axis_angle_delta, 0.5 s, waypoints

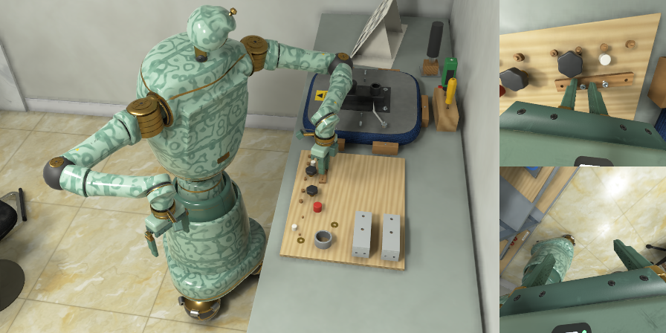R 359 -408 109, -1 0 -100, 0 -100 0, 110. L 458 192 37, 1 0 -100, -22 98 0, 21. Base. Camera 1353 -1008 1367, -55 52 -66, 72 69 -6

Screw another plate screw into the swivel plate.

right position: 0.0 0.0 0.0
left position: 0.0 -0.1 0.0; rotation: -0.32 -0.87 0.39 0.1; gripper: 0.8
base: 0.0 0.0 0.0
